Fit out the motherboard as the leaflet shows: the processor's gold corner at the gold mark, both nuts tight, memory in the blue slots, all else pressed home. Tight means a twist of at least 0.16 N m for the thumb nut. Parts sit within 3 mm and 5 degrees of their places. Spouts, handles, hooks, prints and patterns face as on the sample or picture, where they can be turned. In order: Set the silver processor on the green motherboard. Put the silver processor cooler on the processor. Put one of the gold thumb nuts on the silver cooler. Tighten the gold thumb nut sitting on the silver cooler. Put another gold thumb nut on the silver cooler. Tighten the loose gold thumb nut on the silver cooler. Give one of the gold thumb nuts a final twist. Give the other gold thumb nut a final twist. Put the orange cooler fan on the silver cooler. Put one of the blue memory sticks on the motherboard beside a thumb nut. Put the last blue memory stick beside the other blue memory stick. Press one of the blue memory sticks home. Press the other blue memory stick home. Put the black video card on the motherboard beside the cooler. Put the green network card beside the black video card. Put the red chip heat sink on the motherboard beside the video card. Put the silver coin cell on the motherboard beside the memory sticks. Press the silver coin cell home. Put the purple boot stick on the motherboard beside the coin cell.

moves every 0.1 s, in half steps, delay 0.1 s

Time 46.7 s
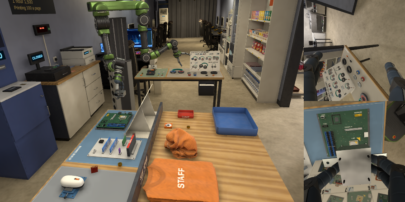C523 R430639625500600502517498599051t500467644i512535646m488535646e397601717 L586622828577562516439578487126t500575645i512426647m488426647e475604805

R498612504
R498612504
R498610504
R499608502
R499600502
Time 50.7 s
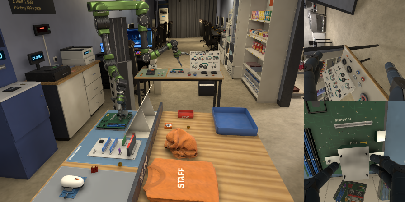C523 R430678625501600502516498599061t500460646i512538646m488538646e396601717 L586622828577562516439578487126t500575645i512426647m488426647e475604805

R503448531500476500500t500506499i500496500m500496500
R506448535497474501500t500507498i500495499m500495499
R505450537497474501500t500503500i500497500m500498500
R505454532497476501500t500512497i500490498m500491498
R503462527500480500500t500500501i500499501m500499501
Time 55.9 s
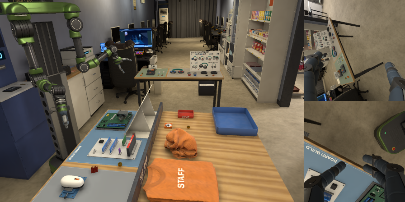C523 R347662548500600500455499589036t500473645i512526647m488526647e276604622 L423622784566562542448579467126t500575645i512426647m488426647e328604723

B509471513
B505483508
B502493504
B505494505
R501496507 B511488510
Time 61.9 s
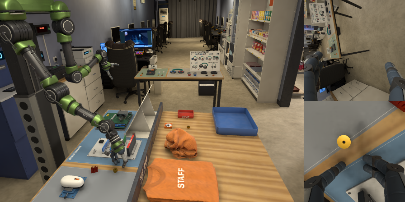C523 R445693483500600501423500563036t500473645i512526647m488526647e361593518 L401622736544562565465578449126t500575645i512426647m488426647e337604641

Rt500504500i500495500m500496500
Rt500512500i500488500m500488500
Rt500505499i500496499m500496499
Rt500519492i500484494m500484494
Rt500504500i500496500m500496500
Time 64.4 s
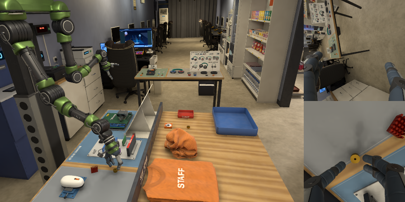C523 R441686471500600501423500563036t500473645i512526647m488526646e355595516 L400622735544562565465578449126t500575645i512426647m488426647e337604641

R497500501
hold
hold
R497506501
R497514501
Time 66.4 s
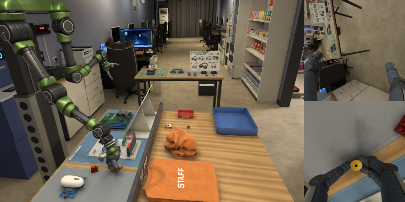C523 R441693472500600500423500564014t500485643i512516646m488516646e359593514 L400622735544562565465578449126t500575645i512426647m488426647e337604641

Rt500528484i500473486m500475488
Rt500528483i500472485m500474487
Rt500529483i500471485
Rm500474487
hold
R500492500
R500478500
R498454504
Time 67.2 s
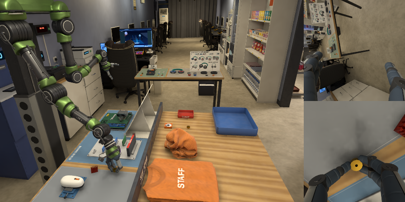C523 R441693472500600500423500564013t500486643i512516646m488516645e359593514 L400622735544562565465578449126t500575645i512426647m488426647e337604641

R498422508500498500500
R492414535500494500500
R492426573500486500500
R488450610502478501500
R487472632501474503500
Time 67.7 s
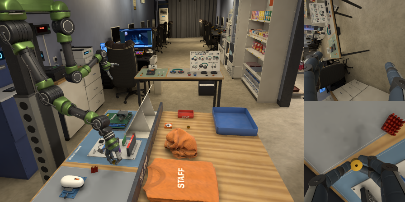C523 R440681476500600500421500562013t500486643i512516646m488516645e350598519 L400622735544562565465578449126t500575645i512426647m488426647e337604641

R485484643501472503500
R484490644501472503500t500528484i500470484
R484492644502472501500
R484492644502474501500
R484492644502474501500
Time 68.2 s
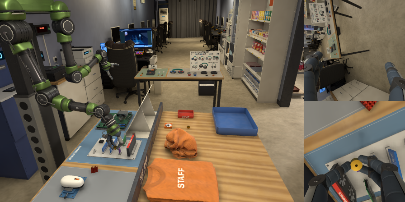C523 R438677504498600499411499546013t500486643i512516646m488516645e340602528 L401622736544562565465578449126t500575645i512426647m488426647e337604641

R484492644502474501500
R484492644502472501500
R484494644504472502500
R484492644502472501500
R484492644502472501500
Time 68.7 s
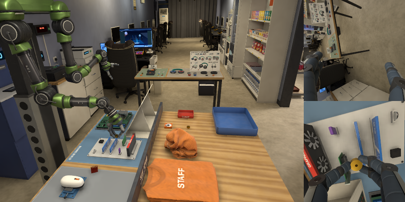C523 R435675533498600499404498528013t500486643i512516646m488516645e334603534 L400622736544562565465578449126t500575645i512426647m488426647e337604641

R484492644501472503500
R484492644503472504500
R485492643503472504500
R485492643504472502500
R485492643502474501500
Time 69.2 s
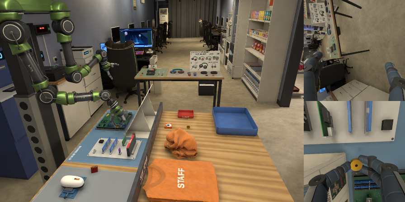C523 R432674563496600499400496509013t500486643i512516646m488516645e336603538 L400622736544562565465578449126t500575645i512426647m488426647e337604641

R484492644502474501500
R484490644502474501500t500527485i500470483m500473487
R484492644502472501500
R485502635502474501500
R487522619502476501500
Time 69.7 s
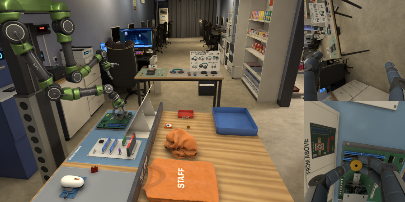C523 R430673592496600498401496490013t500486643i512516646m488515645e342600547 L400622736544562565465578449126t500575645i512426647m488426647e337604641

R487538589502482501500
R492544552
R495534522
R497520505
hold
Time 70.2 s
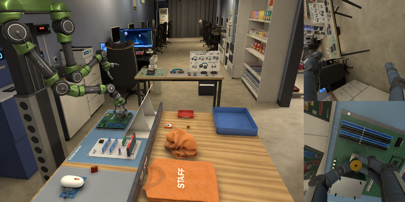C523 R428679609495600498402495479013t500486643i512516646m488515645e348596556 L401622736544562565465578449126t500575645i512426647m488426647e337604641

R496502498502500501500
hold
hold
hold
hold
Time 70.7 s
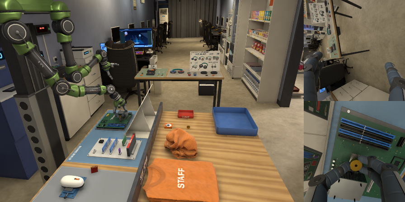C523 R428680610495600499402495478013t500486643i512516646m488515645e349596556 L400622736544562565465578449126t500575645i512426647m488426647e337604641

hold
R499498497
hold
R499498497
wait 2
R497502496498500499500
R497508496497500501500i500470483m500474486
R496514498
R496516498
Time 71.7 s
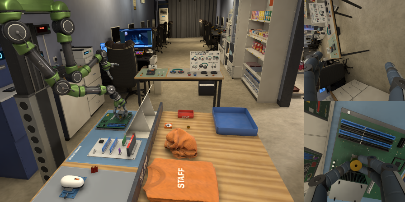C523 R428681609495600498402494479013t500485643i512516646m488515645e349596556 L400622736544562565465578449126t500575645i512426647m488426647e337604641

R496514498
R498512499500502500500t500529484i500469482m500473486
R499508497500516500500
R499502497500534500500
R497500496500550500500
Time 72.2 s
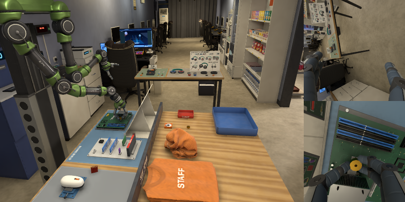C523 R428684609494600498402494483013t500485643i512515645m488515645e350595558 L400622736544562565465578449126t500575645i512426647m488426647e337604641

R498500495500562500500
R498500495500570500500
R498500495498576499500
R498500495498576499500
R497500496498570499500t500523489i500476488m500479490
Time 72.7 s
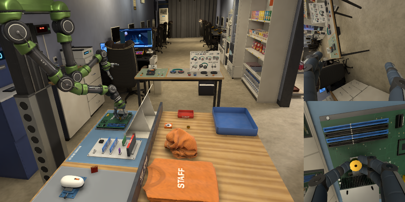C523 R428684609493600501404493527013t500485643i512515645m488515645e353593562 L400622736544562565465578449126t500575645i512426647m488426647e337604641

R497498496500548500500t500508497i500491497m500493497
Rt500499500i500501500m500501500
R497498496500502500500t500498500i500502500m500502500
R499498497500486500500t500497500i500503500m500502500
R498498499500470500500t500496500i500503500m500503500
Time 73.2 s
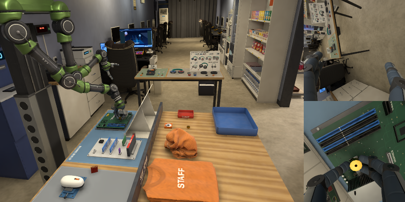C523 R428684609494600502414494550019t500482644i512518646m488518646e357590565 L401622736544562565465578449126t500575645i512426647m488426647e337604641

R498498499500458500500t500486501i500514500m500513500
R497498501500450500500t500481501i500519500m500522500
R497498501500448500500t500484501m500517500
R500498500501462498500t500491501m500509501
hold
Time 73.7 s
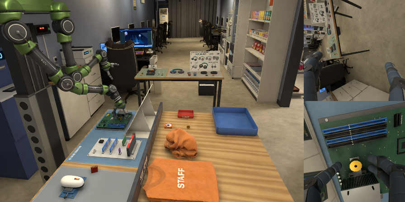C523 R428684609493600500403493522056t500463645i512536646m488537646e354592562 L400622736544562565465578449126t500575645i512426647m488426647e337604641

R498498499i500501501
Rt500499500
hold
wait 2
R491498500499500497500
R484498500499500493500
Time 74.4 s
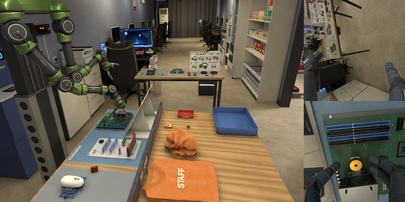C523 R428684609494600500402494517060t500461645i512538647m488538647e353593561 L401622736544562565465578449126t500575645i512426647m488426647e337604641

R478498499500500491500
R476498503501500489500
R478498520
R481498535
R474498534
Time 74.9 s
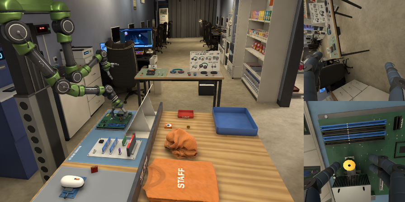C523 R425684611499600500401499517060t500461645i512538647m488538647e348596559 L400622736544562565465578449126t500575645i512426647m488426647e337604641

R469498519
R475500495
R487498477
R493498462
R491500454
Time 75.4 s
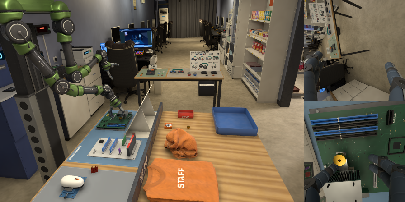C523 R421683613500600500401500516063t500459646i512538647m488538647e346596560 L401622736544562565465578449126t500575645i512426647m488426647e337604641

R478502456t500504500
R472502464t500506500
R478500470t500508500
R494500478t500509500
R524498497
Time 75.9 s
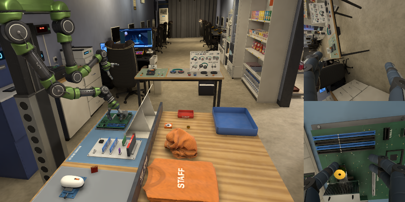C523 R418684605500600500401500517061t500460646i512538647m488538647e341599553 L401622735544562565465578449126t500575645i512426647m488426647e337604641

R546500516t500501500
R539498545t500498500
R517498560t500497500
R485498551
R468498528
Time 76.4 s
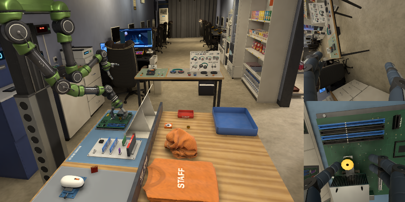C523 R424684612499600500401499517060t500462646i512538647m488538647e348596559 L401623736544562565465578449126t500575645i512426647m488426647e337604641

R472498496
R486498476
R495498463
R493500455
R481502455t500504500
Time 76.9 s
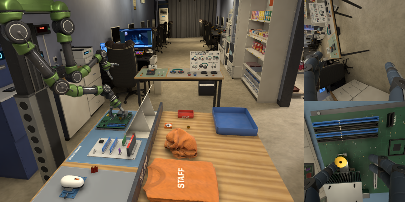C523 R421683612500600500401500516065t500457646i512538647m488538647e345597559 L400622736544562565465578448126t500575645i512426647m488426647e337604641

R473502462t500506500
R476500469t500508500
R492500477500500500500t500509499
R523498496t500507499
R546500516t500501500
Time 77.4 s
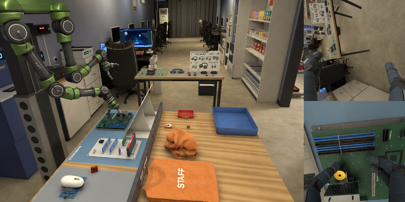C523 R418684605500600500401500517058t500463645i512538647m488538647e341599553 L400622735544562565465578449126t500575645i512426647m488426647e337604641

R541498546t500498500
R517498560t500497501
R487498552t500497500
R468498528
R471498498
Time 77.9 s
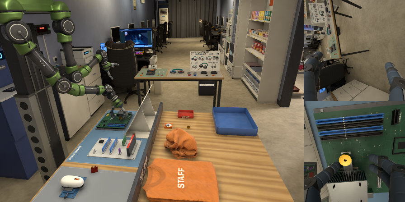C523 R423684614499600500401499516060t500461646i512538647m488538647e348595561 L401623736544562565465578449126t500575645i512426647m488426647e337604641

R486498476
R495498463
R493500455t500502500
R481502455t500504500
R473500462t500507500
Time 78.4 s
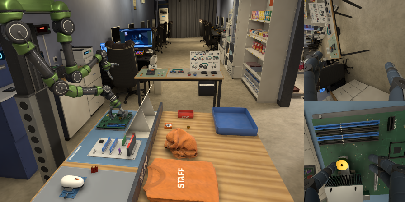C523 R421683610500600500401500516065t500456646i512538647m488538647e345597557 L401623736544562565465578449126t500575645i512426647m488426647e337604641

R476500469t500508500
R492500477t500509500
R523498496
R546500516t500501500
R541498546t500498500
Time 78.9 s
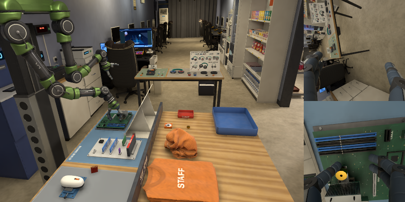C523 R420684605500600500401500516057t500464646i512538647m488538647e341599553 L400622736544562565465578449126t500575645i512426647m488426647e337604641

R517498560t500497500
R487498552
R468498528
R472498496
R484498475
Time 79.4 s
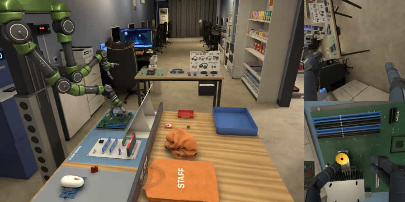C523 R422684614500600500401500516060t500461646i512538647m488538647e347595561 L401623736544562565465578449126t500575645i512426647m488426647e337604641

R493500462
R493502455
R481502455
R473500462t500506500
R476500469t500507499
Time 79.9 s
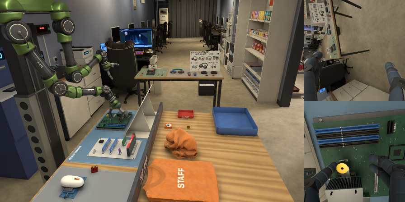C523 R420684608500600500401500516065t500456646i512538647m488538647e343598556 L401623736544562565465578449126t500575645i512426647m488426647e337604641

R491500479t500508499
R523498496t500507499
R546500516t500501500
R542498544t500498501
R517498560
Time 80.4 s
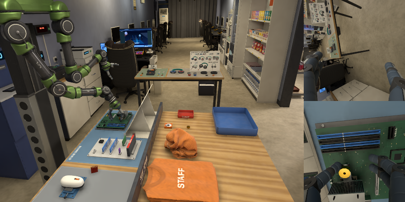C523 R422684607500600500401500516058t500464645i512538647m488538647e343598555 L400622736544562565465578449126t500575645i512426647m488426647e337604641

R487498552t500498500
R468498528
R471498498
R486498476
R495498463
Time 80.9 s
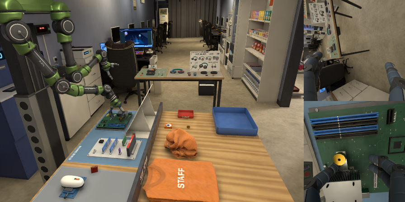C523 R421684614500600500401500516062t500460645i512538647m488538647e346596560 L400622736544562565465578449126t500575645i512426647m488426647e337604641

R493500455
R481502455t500504500
R473500462t500506500
R476500469t500507500
R492500477t500508500
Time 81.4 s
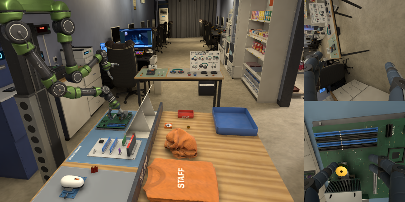C523 R419684607500600500401500516065t500457646i512538647m488538647e342599555 L401622736544562565465578449126t500575645i512426647m488426647e337604641

R523498496t500507500
R546500516t500502500
R539498545t500498500
R520498559
R502498551
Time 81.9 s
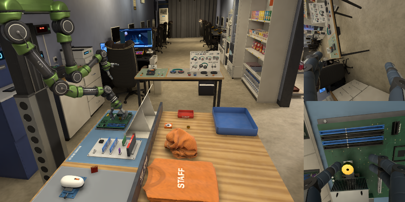C523 R424684609499600500401499517059t500463646i512538647m488538647e346597557 L401622736544562565465578449126t500575645i512426647m488426647e337604641

hold
hold
hold
hold
hold
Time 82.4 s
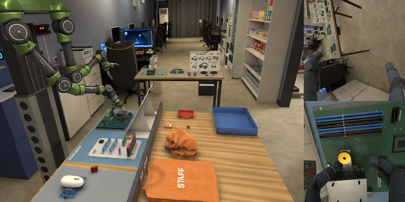C523 R424684614500600500401500516060t500461646i512538647m488538647e349594562 L400622736544562565465578449126t500575645i512426647m488426647e337604641

hold
hold
R497498501
hold
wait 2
R484500500
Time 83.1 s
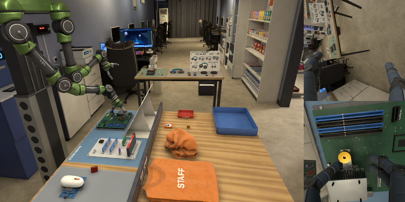C523 R424684614500600500401500516060t500461646i512538647m488538647e349594562 L400622736544562565465578449126t500575645i512426647m488426647e337604641

R471500498
R475500486
R488498473
R493498462
R490500456
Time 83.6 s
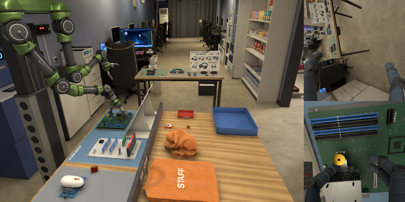C523 R421684614500600500401500516061t500460646i512538647m488538647e346596560 L400622736544562565465578449126t500575645i512426647m488426647e337604641

R478502456
R473500462t500505500
R477500467t500507500
R492500477t500509500
R523500496t500508499
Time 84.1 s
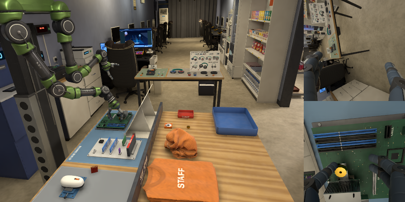C523 R419684606500600500401500516064t500457646i512538647m488538647e341599554 L401622735544562565465578449126t500575645i512426647m488426647e337604641

R545500518t500502500
R541498546t500498500
R517498560
R488498551
R468498528
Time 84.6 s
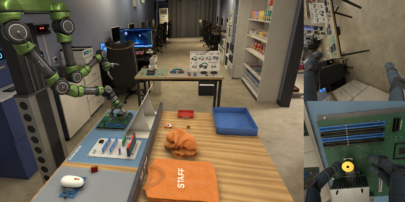C523 R424684611499600500401499517059t500462646i512538647m488538647e348596559 L401623736544562565465578449126t500575645i512426647m488426647e337604641

R472498496
R486498476
R493498462
R493500455
R481502455
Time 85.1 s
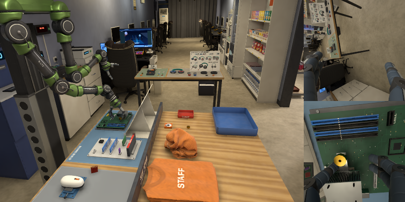C523 R421683613500600501401500516063t500458646i512538647m488538647e346597559 L400622736544562565465578449126t500575645i512426647m488426647e337604641

R473502462t500506500
R476500469t500507500
R491500479t500508500
R523498496t500507499
R546500516t500502500
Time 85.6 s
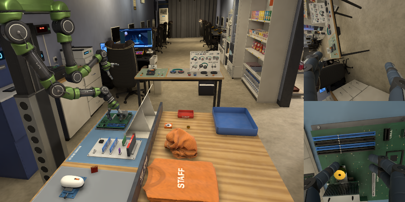C523 R418684605500600500401500516060t500461646i512538647m488538647e341599553 L400622735544562565465578449126t500575645i512426647m488426647e337604641

R542498544t500498500
R517500560
R485498551
R468498528
R471498498
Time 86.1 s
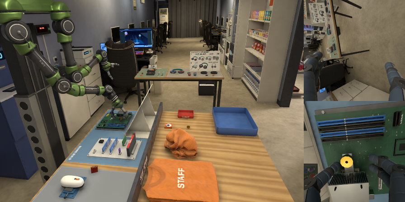C523 R424684613499600500401499516060t500461646i512538647m488538647e348595561 L401623736544562565465578449126t500575645i512426647m488426647e337604641

R486498476
R495498463
R493500455
R481502455
R473500462t500506500
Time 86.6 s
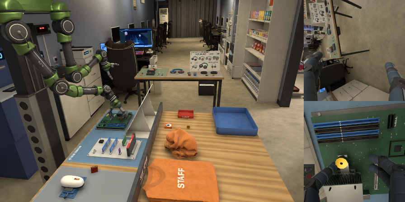C523 R421684611500600500401500516065t500456646i512538647m488538647e345597558 L401623736544562565465578449126t500575645i512426647m488426647e337604641

R476500469t500507500
R492500477t500508500
R523500496t500508499
R546500516t500502500
R539498545t500498500
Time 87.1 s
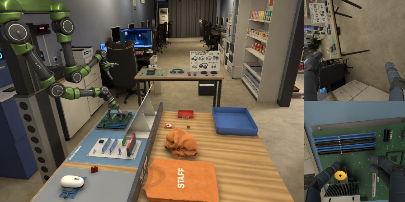C523 R419684605500600500401500516058t500463646i512538647m488538647e342599553 L400622736544562565465578449126t500575645i512426647m488426647e337604641

R517498560
R487498552
R468498528
R472498496
R486498476
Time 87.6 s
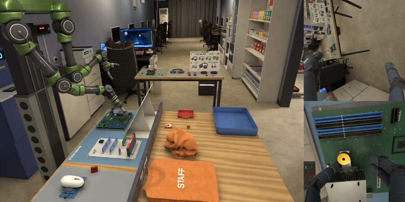C523 R423684614499600500401499516060t500461646i512538647m488538647e348595561 L401623736544562565465578449126t500575645i512426647m488426647e337604641

R495498463
R493500455
R481502455
R471502461t500506500
R476500469t500507500
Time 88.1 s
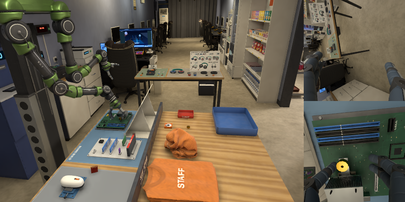C523 R421684609500600500401500516065t500456646i512538647m488538647e344598556 L401623736544562565465578449126t500575645i512426647m488426647e337604641

R492500477t500508500
R523498496t500507499
R545498518t500502500
R541498546t500498500
R517500560
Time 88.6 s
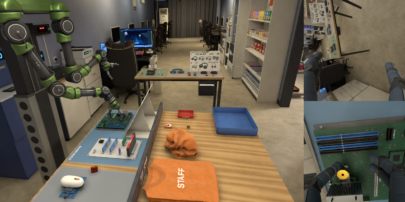C523 R421684606500600500401500516058t500464645i512538647m488538647e344598555 L400622736544562565465578449126t500575645i512426647m488426647e337604641

R486498550
R468498528
R472498496
R486498476
R495498463
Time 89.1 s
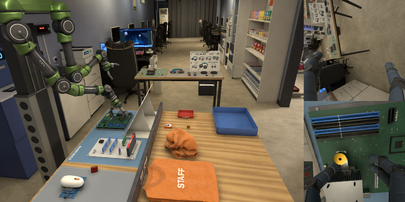C523 R421684614500600500401500516060t500461646i512538647m488538647e347596560 L400622736544562565465578449126t500575645i512426647m488426647e337604641

R493500455
R480502457
R473502462t500506500
R476500469t500507500
R492500477t500508500
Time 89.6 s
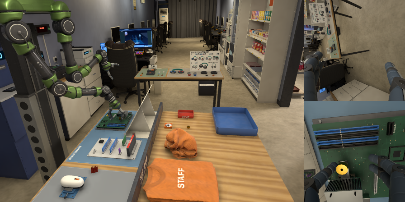C523 R420684607500600500401500516066t500456646i512538647m488538647e342599555 L401622736544562565465578449126t500575645i512426647m488426647e337604641

R523498496t500508499
R545498518t500502500
R539498545t500498500
R520500559
R502498551
